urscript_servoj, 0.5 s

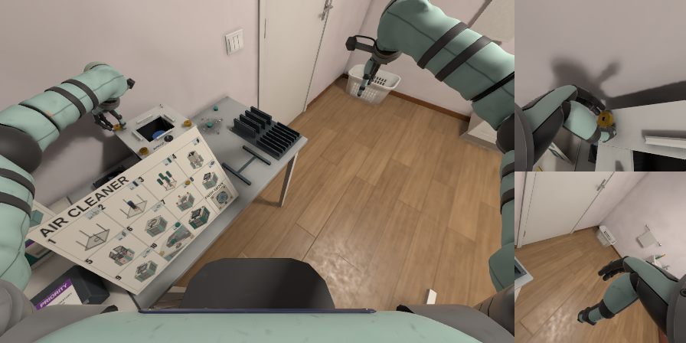R joints 79 59 -55 79 90 -108 99, 620 -322 325, -3 0 -100, 84 -54 -3, 69, tips 12 -2 104, 18 80 105, 3 80 105. L joints 71 57 -66 52 85 -107 133, 595 501 191, 1 0 -100, -5 -100 0, 34, tips 13 -17 104, 17 -63 105, 3 -63 105. Torso joints 306. Base. Head 0 52. Camera 103 0 620, 57 0 -82, 0 -100 0
servoj([1.3792, 1.0326, -0.9580, 1.3721, 1.5677, -1.8808, 1.7316]) # right
rq_move(38) # right
set_thumb([0.012, -0.002, 0.104]) # right
set_index([0.018, 0.080, 0.105]) # right
set_middle([0.003, 0.080, 0.105]) # right
servoj([1.2441, 0.9894, -1.1521, 0.9025, 1.4876, -1.8648, 2.3166]) # left
rq_move(148) # left
set_thumb([0.013, -0.017, 0.104]) # left
set_index([0.017, -0.063, 0.105]) # left
set_middle([0.003, -0.063, 0.105]) # left
set_torso([0.306])
set_base([0.000, 0.000, 0.0000])
set_head([-0.0008, 0.8994])

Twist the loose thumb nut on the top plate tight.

servoj([1.3788, 1.0344, -0.9574, 1.3749, 1.5694, -1.8815, 1.7328]) # right
servoj([1.3077, 0.8425, -1.1489, 0.6197, 1.5462, -2.0005, 2.4884]) # left
set_base([0.000, 0.000, -0.0001])
set_head([-0.0012, 0.8975])
